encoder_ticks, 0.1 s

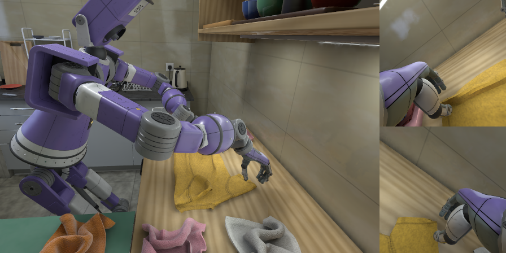R joints 98 39 -87 79 49 -52 52, 650 -189 53, 0 0 -100, 100 1 0, 35, tips 15 22 124, 21 72 125, 4 72 125, -12 72 121. L joints 91 41 -97 108 7 -67 93, 562 111 35, 30 0 -96, -96 -1 -30, 35, tips 15 -22 124, 21 -72 125, 4 -71 125, -12 -72 121. Torso joints 427. Base. Camera 333 -838 528, 11 92 -38, 99 -10 4
3163,2493,1059,2945,2604,1451,2641,35,15,22,124,21,72,125,4,72,125,-12,72,121,3085,2517,947,3280,2125,1287,3103,35,15,-22,124,21,-72,125,4,-71,125,-12,-72,121,427,0,0,2048

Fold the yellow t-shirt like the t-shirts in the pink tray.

3163,2493,1059,2945,2604,1451,2641,35,15,22,124,21,73,125,4,72,125,-12,72,121,3098,2518,953,3274,2169,1294,3082,35,15,-22,124,21,-72,125,4,-71,125,-12,-72,121,427,0,0,2048
